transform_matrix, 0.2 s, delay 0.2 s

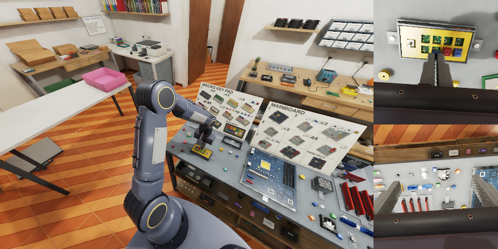R 315 -478 268, 0 0 -100, 0 100 0, 110. L 472 178 58, 0 0 -100, 1 100 0, 3. Base. Camera 42 40 695, 60 35 -71, 50 -86 0
right matrix: -1.000 0.001 -0.002 0.315 0.001 1.000 0.001 -0.478 0.002 0.001 -1.000 0.268; gripper: 0.110
left matrix: -1.000 0.008 0.001 0.472 0.008 1.000 0.004 0.178 -0.001 0.004 -1.000 0.058; gripper: 0.003
base: 0.000 0.000 0.000

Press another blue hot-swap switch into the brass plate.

right matrix: -1.000 0.001 -0.001 0.315 0.001 1.000 0.000 -0.478 0.001 0.000 -1.000 0.268
left matrix: -1.000 0.009 0.001 0.472 0.009 1.000 0.001 0.179 -0.001 0.001 -1.000 0.040; gripper: 0.000
